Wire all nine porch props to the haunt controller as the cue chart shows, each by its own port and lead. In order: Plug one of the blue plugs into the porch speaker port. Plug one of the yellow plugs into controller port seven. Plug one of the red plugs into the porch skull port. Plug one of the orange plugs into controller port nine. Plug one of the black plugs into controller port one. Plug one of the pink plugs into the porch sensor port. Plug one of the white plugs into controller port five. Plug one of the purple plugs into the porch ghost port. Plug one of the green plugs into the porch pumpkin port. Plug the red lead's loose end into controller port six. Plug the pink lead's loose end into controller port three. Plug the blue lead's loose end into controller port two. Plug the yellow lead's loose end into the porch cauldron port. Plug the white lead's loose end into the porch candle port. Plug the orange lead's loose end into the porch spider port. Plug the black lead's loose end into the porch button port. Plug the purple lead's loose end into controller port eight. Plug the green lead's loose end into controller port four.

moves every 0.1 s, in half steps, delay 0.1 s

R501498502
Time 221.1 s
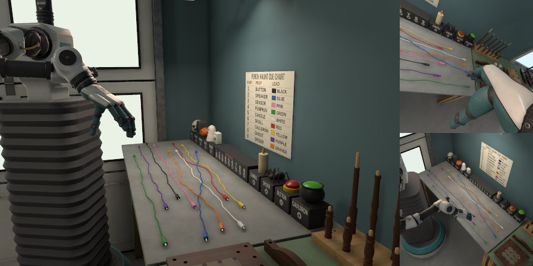C511 R434544462500600500599500487096t515488623i521606624m504606625r487607622l472604602e330493457

Rm500498500
Ri498500500m500481499r500489501l500498501
Ri496500500m500456485r500458494l502476507
Ri495500500m502446462r502437467l506446496
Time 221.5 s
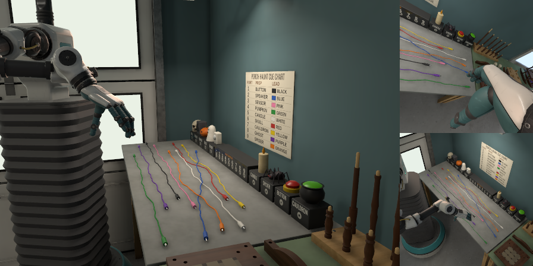C511 R434544462500600500599500487096t515488623i521606624m504600625r487604622l472604603e330492456

Rm502461457r503452448l507440467
Ri498500500m502484471l504464455
Rl501491467
Rm500499494l500501488
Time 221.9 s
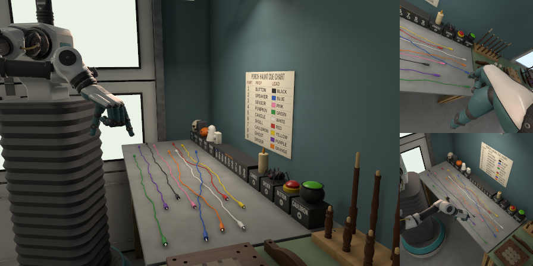C511 R434544462500600500599500487071t515488623i516604624m506544581r490540574l479537575e330492456

Rm500500495r500500495l501500495
R502502503l501501496e500506500
R502516503e501508497
R502534503e503506493
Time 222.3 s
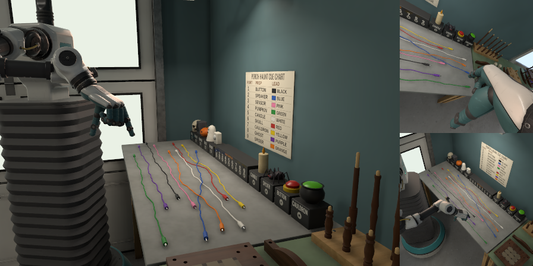C511 R434544462500600500599500487072t515488623i515606624m506543574r490540567l479538561e330493456

R502552503e502558503
R503560505499500503500e502604515
R505560504e505604516
R502558503500500504500e506570506
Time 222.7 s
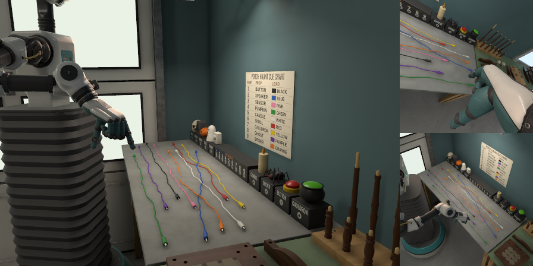C511 R434555462499600500599501487072t515488623i515606624m506543574r490540566l479539559e330503457

R501556502e506548499
R501554502e504546500
R501550502499500503500e503540498
R501536502e511458475
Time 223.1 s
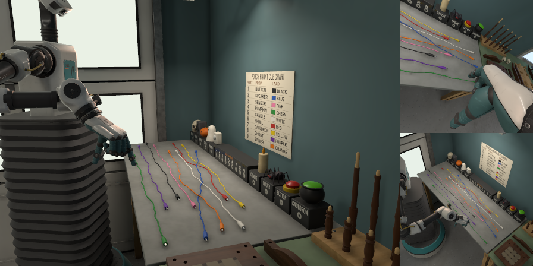C511 R434567462497600501599503486072t515488623i515606624m506543574r490540566l479539559e331516458

Re509440476
hold
R500494504
R498498504
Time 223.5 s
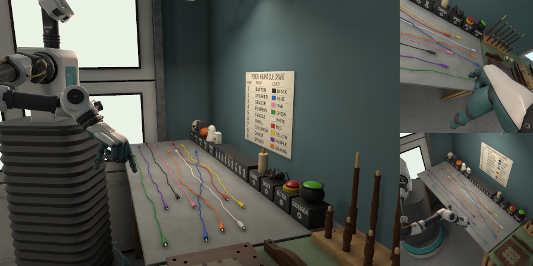C511 R435570462496600500599504487072t515488623i515606624m506543574r490540566l479539559e332510455

hold
hold
hold
R499500503503504501500
R498504501504512500500
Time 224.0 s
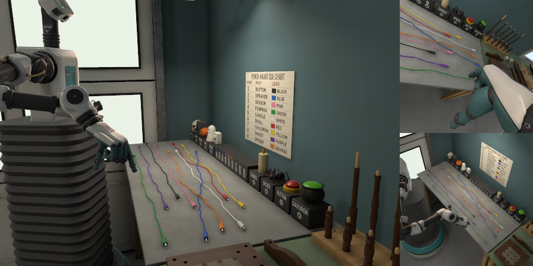C511 R434571462496600500599504486072t515488623i515606624m506543574r490540566l479539559e332511455

R497508499509522499500
R496512498512532500500
R493516497513540499500
R493518497515548498500
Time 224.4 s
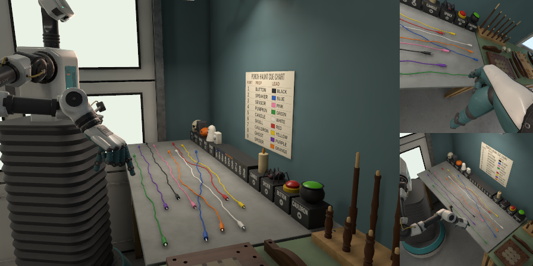C511 R434572462497600506596505474072t515488623i515606624m506543574r490540566l479539559e331516456

R493520497517554497500
R495522499520562495500
R495524499522568494500
R493524500523572491500
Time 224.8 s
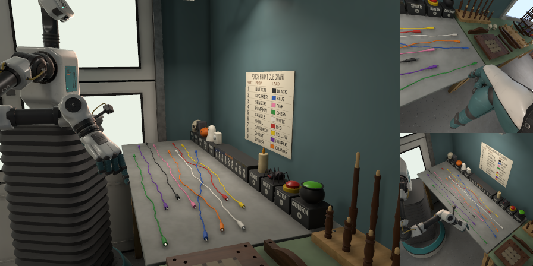C511 R433577461505598520578509438072t515488623i515606624m506543574r490540566l479539559e329528461

R493524500522574489500
R491522501522576489500
R490522503522576489500
R490520503521574488500
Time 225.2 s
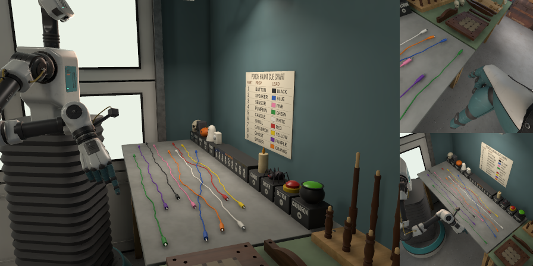C511 R432582461524593528540517410072t515488623i515606624m506543574r490540566l479539559e329542469

R490518506518570487500
R490516506516564488500
R488512507513558490500
R490510506511550491500
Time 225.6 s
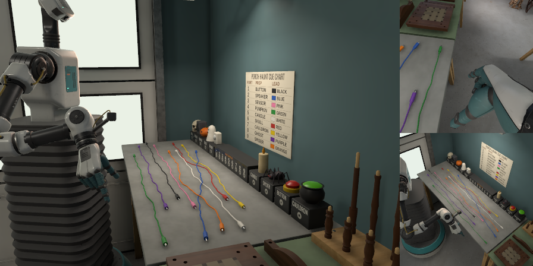C511 R431585462544587523498527404072t515488623i515606624m506543574r490540566l479539559e331554479

R491508508509542492500
R492504507507530496500
R494502506503518498500
R498500504502508499500
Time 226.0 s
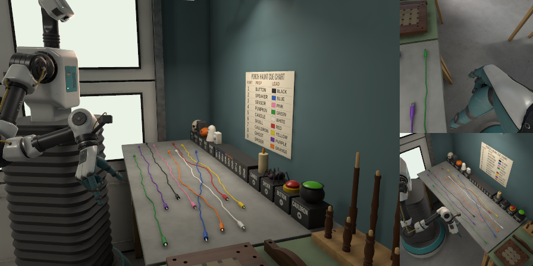C511 R429587463552584516474533409072t515488623i515606624m506543574r490540566l479539559e333561486

hold
hold
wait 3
R502494503
hold
